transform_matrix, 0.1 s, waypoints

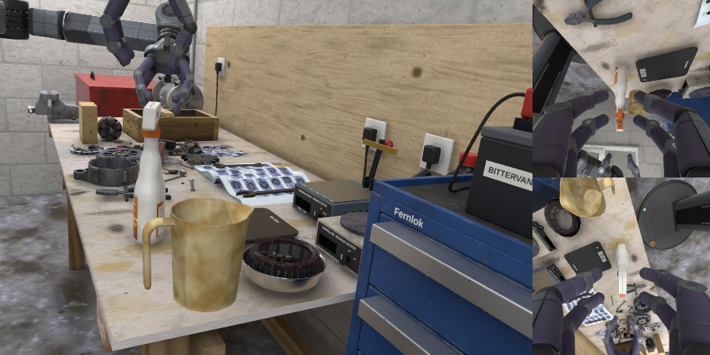R 457 -62 1102, 7 17 -98, -94 34 0, 59, tips 22 -39 176, 22 39 176, -22 39 176, -22 -39 176. L 547 184 992, -24 -67 -71, 94 -34 0, 40, tips 22 29 176, 22 -30 176, -22 -30 176, -22 30 176. Camera 262 -870 1127, 46 85 -27, 89 -46 9
right matrix: -0.336 -0.939 0.066 0.457 -0.923 0.343 0.173 -0.062 -0.185 -0.003 -0.983 1.102; gripper: 0.059; thumb: 0.022 -0.039 0.176; index: 0.022 0.039 0.176; middle: -0.022 0.039 0.176; ring: -0.022 -0.039 0.176
left matrix: 0.241 0.940 -0.243 0.547 0.664 -0.342 -0.665 0.184 -0.708 -0.001 -0.706 0.992; gripper: 0.040; thumb: 0.022 0.029 0.176; index: 0.022 -0.030 0.176; middle: -0.022 -0.030 0.176; ring: -0.022 0.030 0.176

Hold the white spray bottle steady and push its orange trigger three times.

right matrix: -0.336 -0.940 0.061 0.455 -0.924 0.341 0.171 -0.069 -0.181 0.001 -0.983 1.107; thumb: 0.022 -0.038 0.176; middle: -0.022 0.039 0.175
left matrix: 0.244 0.938 -0.247 0.549 0.666 -0.347 -0.660 0.187 -0.705 -0.003 -0.710 0.993; index: 0.022 -0.029 0.176
